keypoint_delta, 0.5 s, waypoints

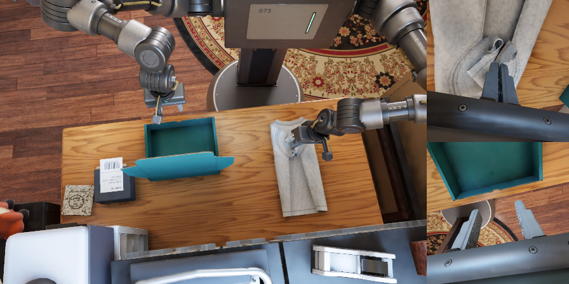R -158 944 395, 0 100 1, -99 0 -10, 51. L 254 1118 327, -35 94 -4, -93 -35 -10, 3. Base. Camera 1160, -3 96 29, 100 3 0

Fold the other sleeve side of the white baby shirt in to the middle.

R500500500 L506509501499499499490496498 B500500500
